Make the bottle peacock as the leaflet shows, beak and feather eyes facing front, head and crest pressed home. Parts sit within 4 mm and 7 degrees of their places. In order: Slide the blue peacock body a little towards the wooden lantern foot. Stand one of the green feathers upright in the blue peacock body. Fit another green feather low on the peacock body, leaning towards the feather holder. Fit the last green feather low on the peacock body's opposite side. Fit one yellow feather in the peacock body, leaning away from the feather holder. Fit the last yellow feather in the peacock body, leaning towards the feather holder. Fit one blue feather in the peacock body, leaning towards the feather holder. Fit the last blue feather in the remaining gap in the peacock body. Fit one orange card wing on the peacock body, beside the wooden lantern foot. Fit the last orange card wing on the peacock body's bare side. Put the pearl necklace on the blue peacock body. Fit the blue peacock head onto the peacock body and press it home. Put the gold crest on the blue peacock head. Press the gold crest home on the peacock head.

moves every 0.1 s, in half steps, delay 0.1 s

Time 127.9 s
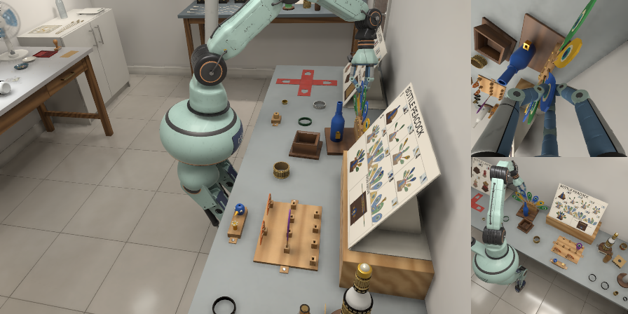C536 R611670579493593463598500483000t500491646i505504646m495504646e539572586

R498510496
R500504498
hold
hold
Rt500511494i487492491m513492491
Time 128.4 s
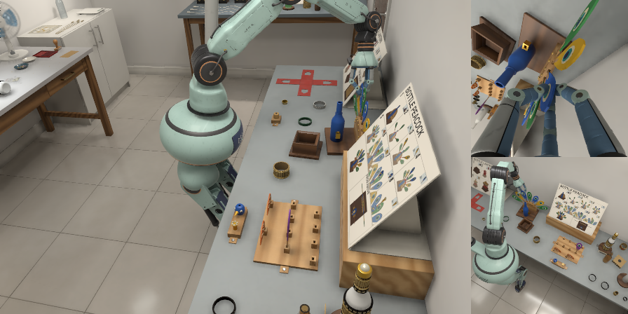C536 R610672578493593463598500483000t500491646i506504646m495505646e539573586

Rt500500501i499500500m501500500
Rt500498500i502501500m498501500
Rt500496500i503502500m497502500
Rt500493499i506503500m494503500
Rt500493499i506503500m493503500
Rt500497499i505502500
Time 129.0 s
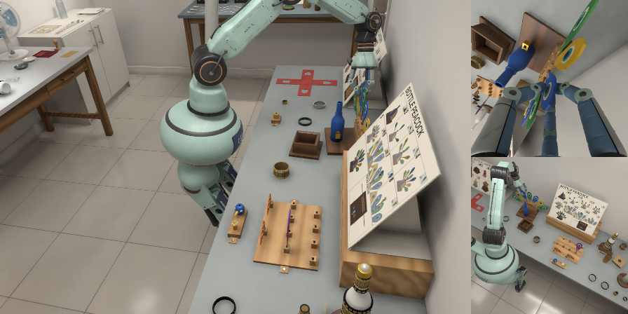C536 R610672578493593463598500483011t500484647i510507646m490507646e539573585

Rt500499500i503501500
R502494502t500497500i505502500m495502500
R506482506t500497501m495502501
R506470510
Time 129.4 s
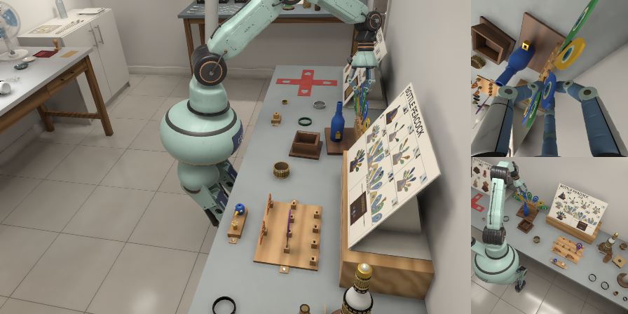C536 R611671578493592463598500483021t500481646i515509646m485509646e539573586

R506462510
R504458504502500500500
R500456498
R494454490504500498500
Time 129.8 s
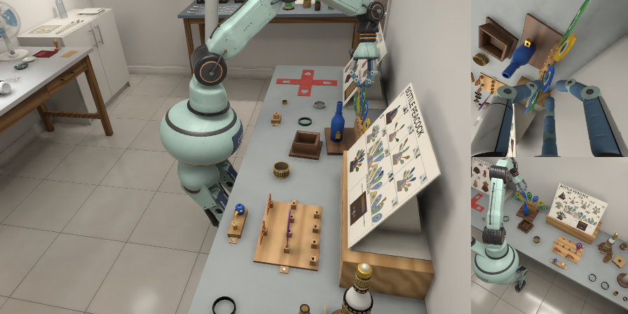C536 R612663580493593463598500483026t500479647i517510646m482511647e538571586

R487454482508500498500
R477454467510502498500
R465462453512502498500
R452474440514502496500
